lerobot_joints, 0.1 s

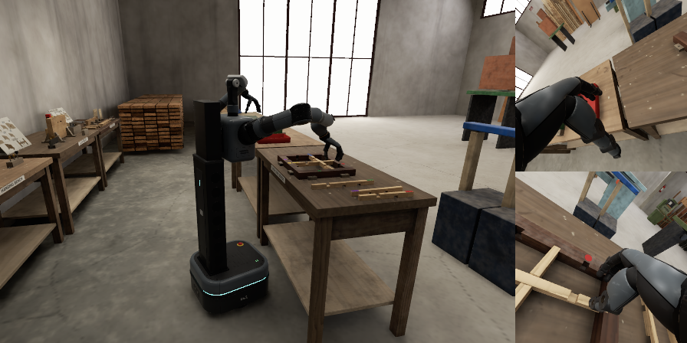R joints 112 95 -114 111 -106 60 -109, 546 -316 91, 0 3 -100, 89 -46 -1, 44, tips 17 16 124, 26 77 125, 6 77 124, -15 77 121. L joints -6 85 50 121 92 -98 26, 427 431 302, 0 0 -100, -100 0 0, 96, tips 17 13 122, 29 -106 123, 6 -107 125, -18 -107 121. Torso joints 563. Base. Camera -716 -1587 542, 48 82 -30, 86 -51 0
{"right_j1.pos": 112.3, "right_j2.pos": 95.2, "right_j3.pos": -114.1, "right_j4.pos": 111.5, "right_j5.pos": -106.1, "right_j6.pos": 59.5, "right_j7.pos": -109.0, "right_grip.pos": 46, "right_thumb_x.pos": 16.7, "right_thumb_y.pos": 16.4, "right_thumb_z.pos": 123.7, "right_index_x.pos": 26.3, "right_index_y.pos": 77.1, "right_index_z.pos": 125.3, "right_middle_x.pos": 5.6, "right_middle_y.pos": 76.5, "right_middle_z.pos": 124.4, "right_ring_x.pos": -15.3, "right_ring_y.pos": 77.2, "right_ring_z.pos": 121.2, "left_j1.pos": -6.0, "left_j2.pos": 84.7, "left_j3.pos": 50.5, "left_j4.pos": 121.1, "left_j5.pos": 91.6, "left_j6.pos": -98.0, "left_j7.pos": 26.1, "left_grip.pos": 100, "left_thumb_x.pos": 16.9, "left_thumb_y.pos": 12.7, "left_thumb_z.pos": 121.9, "left_index_x.pos": 29.1, "left_index_y.pos": -106.0, "left_index_z.pos": 123.5, "left_middle_x.pos": 5.6, "left_middle_y.pos": -106.9, "left_middle_z.pos": 124.6, "left_ring_x.pos": -18.0, "left_ring_y.pos": -107.0, "left_ring_z.pos": 121.0, "t1.pos": 563.0, "forward.pos": 0.0, "left.pos": 0.0, "turn_left.pos": 0.0}

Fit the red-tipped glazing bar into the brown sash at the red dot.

{"right_j1.pos": 111.0, "right_j2.pos": 99.6, "right_j3.pos": -114.0, "right_j4.pos": 108.8, "right_j5.pos": -107.1, "right_j6.pos": 63.3, "right_j7.pos": -107.1, "right_grip.pos": 46, "right_thumb_x.pos": 16.9, "right_thumb_y.pos": 16.7, "right_thumb_z.pos": 123.6, "right_index_x.pos": 26.1, "right_index_y.pos": 77.2, "right_index_z.pos": 125.2, "right_middle_x.pos": 5.6, "right_middle_y.pos": 76.6, "right_middle_z.pos": 124.4, "right_ring_x.pos": -15.1, "right_ring_y.pos": 77.0, "right_ring_z.pos": 120.9, "left_j1.pos": -5.9, "left_j2.pos": 84.7, "left_j3.pos": 50.4, "left_j4.pos": 121.0, "left_j5.pos": 91.7, "left_j6.pos": -98.0, "left_j7.pos": 26.1, "left_grip.pos": 100, "left_thumb_x.pos": 16.9, "left_thumb_y.pos": 12.7, "left_thumb_z.pos": 121.9, "left_index_x.pos": 29.1, "left_index_y.pos": -106.0, "left_index_z.pos": 123.5, "left_middle_x.pos": 5.6, "left_middle_y.pos": -106.9, "left_middle_z.pos": 124.6, "left_ring_x.pos": -18.0, "left_ring_y.pos": -107.0, "left_ring_z.pos": 121.0, "t1.pos": 562.9, "forward.pos": 0.0, "left.pos": 0.0, "turn_left.pos": 0.0}
